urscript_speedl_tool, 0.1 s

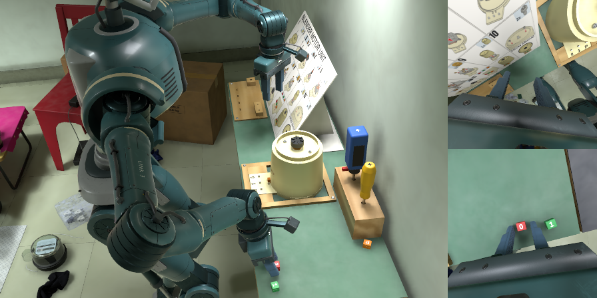R 49 917 696, 29 96 -1, 0 -1 -100, 34. L 88 754 1177, 0 100 0, -66 0 -75, 50. Base. Camera 1734, -4 63 77, 100 7 0

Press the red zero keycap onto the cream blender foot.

speedl(in_tool([0.000, 0.000, 0.000, 0.00, 0.00, 0.00]), a=5) # right
rq_move(251) # right
speedl(in_tool([0.000, 0.000, 0.000, 0.00, 0.00, 0.00]), a=5) # left
rq_move(139) # left
set_base([0.000, 0.000, 0.00])
